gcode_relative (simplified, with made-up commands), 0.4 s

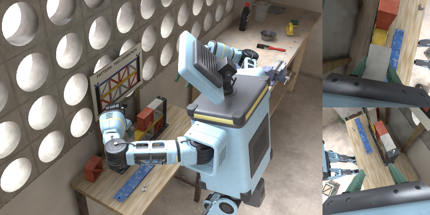R 399 -277 315, 11 56 -82, 98 -18 0, 68. L 501 131 199, 0 -34 -94, -100 1 0, 50. Base. Camera -373 1205 1453, 41 -67 -62, -85 -53 1

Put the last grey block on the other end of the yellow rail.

T2 G91 G1 X-0.7 Y0.1 Z-3.6 A0.0 B0.0 C0.0 S39.8
